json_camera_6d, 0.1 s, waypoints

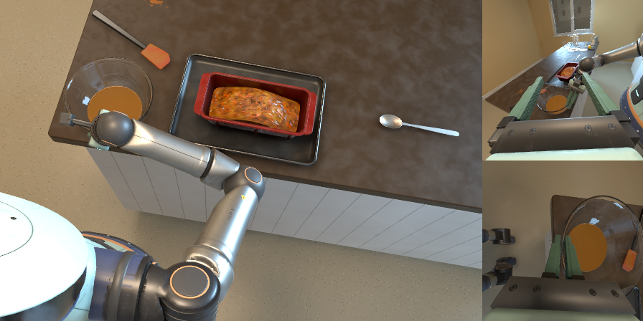R -349 -68 1108, -46 -3 89, 29 -95 12, 8. L -465 -130 838, 93 -19 31, 29 91 -30, 80. Camera 1995, 6 -36 -93
{"right": {"position": [-0.349, -0.068, 1.108], "rotation": [-0.837, -0.316, -0.446, 0.293, -0.948, 0.121], "gripper": 0.008}, "left": {"position": [-0.465, -0.130, 0.838], "rotation": [0.224, -0.368, -0.902, 0.289, 0.909, -0.299], "gripper": 0.080}}

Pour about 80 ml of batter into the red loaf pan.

{"right": {"position": [-0.348, -0.076, 1.089], "rotation": [-0.837, -0.312, -0.450, 0.285, -0.950, 0.128], "gripper": 0.000}, "left": {"position": [-0.466, -0.130, 0.838], "rotation": [0.224, -0.368, -0.902, 0.289, 0.909, -0.299], "gripper": 0.080}}
